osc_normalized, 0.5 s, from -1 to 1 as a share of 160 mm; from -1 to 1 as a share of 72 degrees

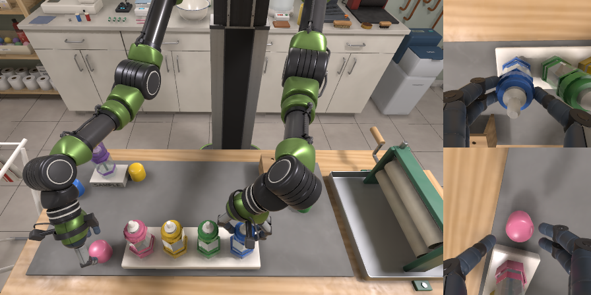R 757 -402 88, 0 0 -100, -93 -36 0, 59, tips 0 -38 145, 12 38 146, -12 38 146. L 737 -19 141, 0 1 -100, -11 -99 -1, 43, tips 0 29 144, 12 -32 146, -12 -30 146. Base. Camera 988 -83 734, -66 1 -75, 0 100 2

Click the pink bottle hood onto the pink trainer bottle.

[0.000, 0.000, 0.000, 0.000, 0.000, 0.000, 0.06, 0.000, 0.000, 0.000, 0.000, 0.000, 0.000, 0.000, 0.000, 0.000, 0.005, -0.002, 0.004, 0.003, -0.001, 0.309, 0.22, 0.000, 0.133, 0.034, 0.000, -0.131, 0.026, 0.000, -0.112, 0.019, 0.000, 0.000, 0.000]
